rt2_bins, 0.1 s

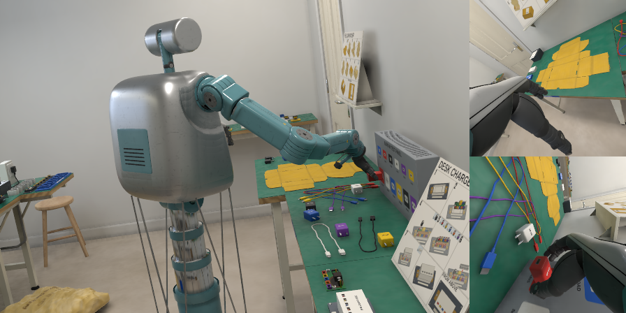R 550 -445 884, 42 -39 -82, 71 71 3, 61, tips 15 8 125, 23 84 126, 7 84 126. L 375 165 1015, 0 0 -100, -100 0 0, 96, tips 15 12 123, 21 -106 124, 4 -106 125. Base. Camera -1151 -1555 1424, 67 72 -20, 70 -69 -15

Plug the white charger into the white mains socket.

0 124 133 134 128 128 126 96 128 128 128 128 128 128 128 128 128 128 128 128 128 128 128 0 128 128 128 128 128 128 128 128 128 128 128 128
